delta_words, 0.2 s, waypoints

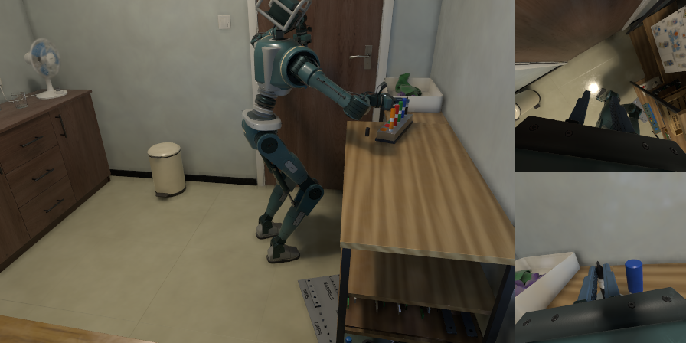R 698 561 1791, 99 7 9, 9 0 -100, 12. L 257 419 2343, 7 100 5, 58 0 -81, 36. Base. Camera 1486, -2 45 89, 100 5 0

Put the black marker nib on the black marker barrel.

R down 2 close 12 B500500500
